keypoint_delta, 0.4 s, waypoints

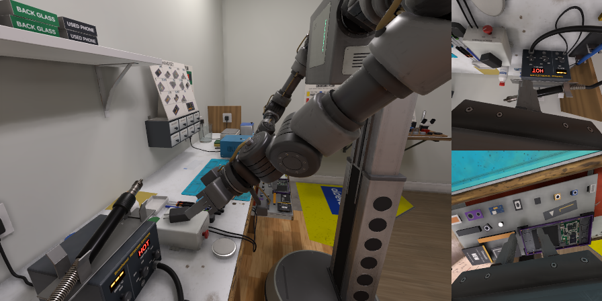R 227 472 918, 0 100 0, 23 0 97, 42. L -83 269 399, -73 66 17, -34 -13 -93, 0. Base. Camera 528, -1 30 95, 100 3 0

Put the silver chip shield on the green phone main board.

R431506358501501501502500501 L500500500498500495502501504 B500500500
